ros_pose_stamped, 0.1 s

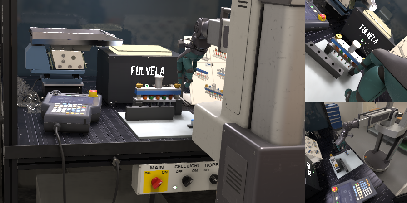R 732 16 161, 0 1 -100, 99 11 1, 23, tips 15 17 122, 15 73 123, 6 36 87, -8 31 78, -18 32 70. Base. Camera -930 640 509, 93 -29 -23, -28 -96 6
pose: {position: {x: 0.7322, y: 0.0160, z: 0.1614}, orientation: {x: 0.669, y: 0.743, z: 0.003, w: 0.000}}
gripper: {position: 0.0229}
thumb: {thumb_x: 0.0149, thumb_y: 0.0165, thumb_z: 0.1223}
index: {index_x: 0.0153, index_y: 0.0729, index_z: 0.1231}
middle: {middle_x: 0.0062, middle_y: 0.0360, middle_z: 0.0866}
ring: {ring_x: -0.0085, ring_y: 0.0311, ring_z: 0.0782}
little: {little_x: -0.0180, little_y: 0.0320, little_z: 0.0700}
base: {forward: 0.0000, left: 0.0000, turn_left: 0.000}

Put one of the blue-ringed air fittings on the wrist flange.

pose: {position: {x: 0.6978, y: -0.0206, z: 0.1495}, orientation: {x: 0.691, y: 0.723, z: -0.003, w: 0.000}}
gripper: {position: 0.0139}
thumb: {thumb_x: 0.0149, thumb_y: 0.0246, thumb_z: 0.1223}
index: {index_x: 0.0153, index_y: 0.0679, index_z: 0.1231}
middle: {middle_x: 0.0065, middle_y: 0.0359, middle_z: 0.0865}
ring: {ring_x: -0.0083, ring_y: 0.0315, ring_z: 0.0771}
little: {little_x: -0.0175, little_y: 0.0320, little_z: 0.0700}
